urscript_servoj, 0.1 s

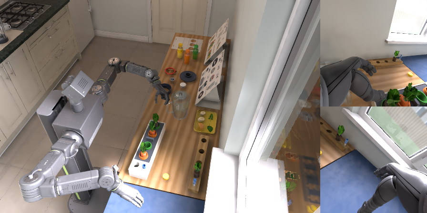R joints -1 113 9 118 -87 54 -144, 468 -361 1112, 0 0 -100, 100 0 0, 81, tips 13 -10 103, 18 89 104, 3 90 105, -11 90 102, -24 88 86. L joints 100 97 -94 116 122 -45 24, 444 316 1089, 0 -73 -68, -100 0 0, 46, tips 13 -10 104, 20 -69 105, 5 -69 105, -8 -34 56, -18 -33 50. Torso joints 717. Base. Camera 738 -881 2306, -17 68 -71, 97 24 0
servoj([-0.0226, 1.9695, 0.1543, 2.0542, -1.5242, 0.9454, -2.5063]) # right
rq_move(0) # right
set_thumb([0.013, -0.010, 0.103]) # right
set_index([0.018, 0.089, 0.104]) # right
set_middle([0.003, 0.090, 0.105]) # right
set_ring([-0.011, 0.090, 0.102]) # right
set_little([-0.024, 0.088, 0.086]) # right
servoj([1.7372, 1.6942, -1.6438, 2.0207, 2.1228, -0.7857, 0.4197]) # left
rq_move(110) # left
set_thumb([0.013, -0.010, 0.104]) # left
set_index([0.020, -0.069, 0.105]) # left
set_middle([0.005, -0.069, 0.105]) # left
set_ring([-0.008, -0.034, 0.056]) # left
set_little([-0.018, -0.033, 0.050]) # left
set_torso([0.717])
set_base([0.000, 0.000, 0.0000])

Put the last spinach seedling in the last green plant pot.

servoj([-0.0228, 1.9702, 0.1547, 2.0548, -1.5243, 0.9454, -2.5054]) # right
servoj([1.7366, 1.6947, -1.6447, 2.0205, 2.1238, -0.7845, 0.4175]) # left
rq_move(109) # left
set_base([0.000, 0.001, -0.0024])
